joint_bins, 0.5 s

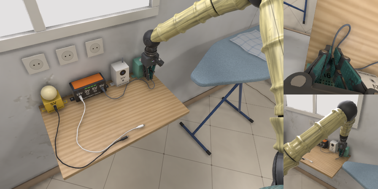R joints 137 39 3 94 -44 -47 27, 739 -532 48, 0 0 -100, 35 94 0, 10. Torso joints 508. Camera 314 155 752, 38 -57 -73, -80 -60 6

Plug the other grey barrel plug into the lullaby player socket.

124 127 131 121 130 125 125 0 128
